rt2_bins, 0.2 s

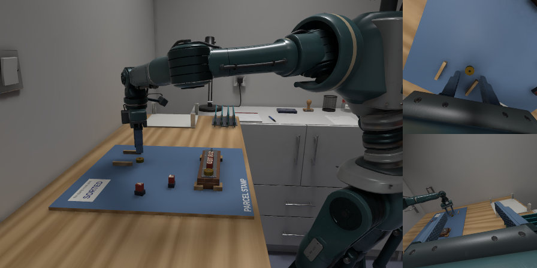R 400 -3 318, 49 87 -7, 87 -49 -4, 110. L 401 557 61, 0 0 -100, -97 24 0, 44. Base. Camera -451 830 363, 83 -48 -29, -50 -87 1

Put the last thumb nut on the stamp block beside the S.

0 128 128 128 128 128 128 0 128 128 121 128 128 128 167 128 128 128
